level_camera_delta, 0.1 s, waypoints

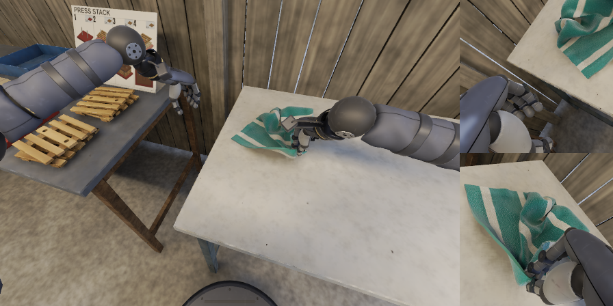R 196 410 377, 0 100 0, -5 0 100, 0, tips 11 36 125, 24 47 125, 7 53 127, -10 43 56, -22 42 51. L -131 348 494, 0 100 0, -71 0 -71, 37, tips 15 -21 125, 21 -73 126, 4 -73 125, -13 -74 121, -28 -76 109. Base. Head 0 49. Camera 485, 0 75 66, 100 0 0

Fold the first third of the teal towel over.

R503513467500522500500t510546475i493481490m497477486r500500500l500500500 L524510506500510500500t500500500i500500500m500500501r500500500l500501500 B500500500 E497499
